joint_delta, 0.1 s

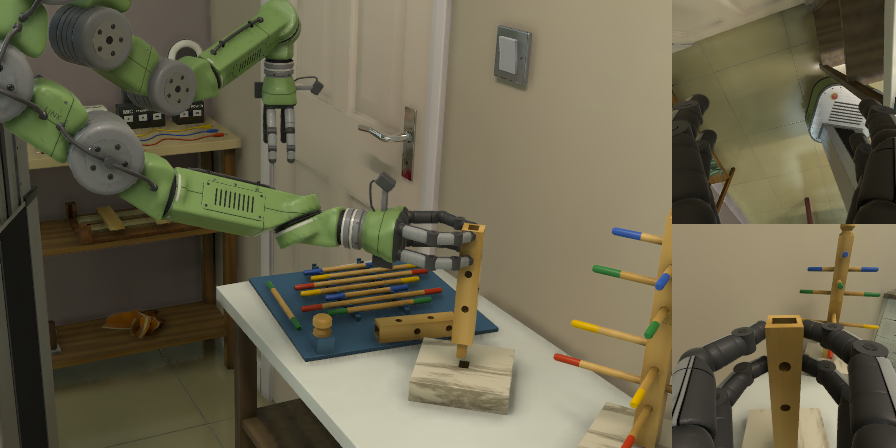R joints -22 -30 68 33 56 47 15, 629 -143 226, 96 -26 -1, -26 -96 2, 23, tips 18 -19 145, 18 20 146, -18 20 146, -18 -19 145. L joints 48 -22 64 70 59 -146 108, 331 477 188, 0 0 -100, 13 -99 0, 126, tips 18 74 147, 18 -74 147, -18 -74 147, -18 74 147. Torso joints 829. Base. Camera 417 -1379 712, 2 94 -35, 100 -1 3

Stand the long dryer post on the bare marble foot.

R503512482499486499517485t500532483i500456473m500456472r500543474 L500500500501500500500500 B500500500
